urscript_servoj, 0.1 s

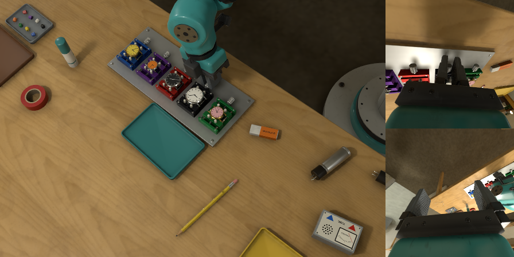R joints -8 19 98 -22 67 17, 577 -306 1120, 0 0 -100, 0 100 0, 94. L joints -23 72 60 -27 68 66, 749 -14 829, -9 18 -98, -45 87 20, 12. Camera 908 503 1699, -8 -43 -90, -93 36 -9
servoj([-0.1410, 0.3384, 1.7178, -0.3791, 1.1640, 0.3053]) # right
rq_move(0) # right
servoj([-0.3951, 1.2496, 1.0522, -0.4785, 1.1926, 1.1523]) # left
rq_move(223) # left

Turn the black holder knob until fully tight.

servoj([-0.4148, 1.3668, 0.8508, -0.5387, 1.4599, 1.1468]) # left
rq_move(234) # left
